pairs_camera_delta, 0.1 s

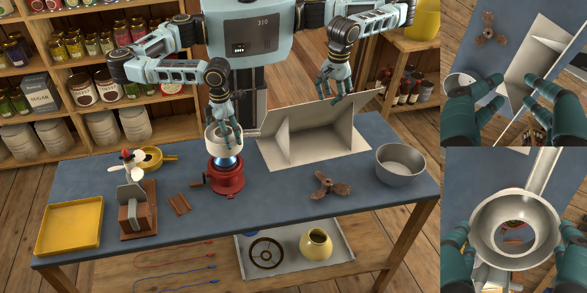R 9 -47 1090, 8 72 68, 50 56 -65, 112, tips 19 -64 131, 19 67 131, -19 66 131, -19 -64 132. L 356 -161 1079, 7 72 69, -65 -48 58, 26, tips 19 21 131, 19 -21 131, -19 -21 131, -19 21 131. Base. Camera 1783, -8 -72 -68

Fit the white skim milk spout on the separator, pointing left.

R: position x=-1 y=+13 z=+12 rotation rx=-0.9 ry=-0.7 rz=+0.1 grip=-12 thumb thumb_x=+0 thumb_y=+16 thumb_z=+4 index index_x=+0 index_y=-24 index_z=+6 middle middle_x=+0 middle_y=-24 middle_z=+6 ring ring_x=+0 ring_y=+21 ring_z=+5 | L: position x=+0 y=+0 z=+0 grip=-1 thumb thumb_x=+0 thumb_y=+0 thumb_z=+0 index index_x=+0 index_y=+0 index_z=+0 middle middle_x=+0 middle_y=+0 middle_z=+0 ring ring_x=+0 ring_y=+0 ring_z=+0 | base forward=+0 left=+0 turn_left=+0.0
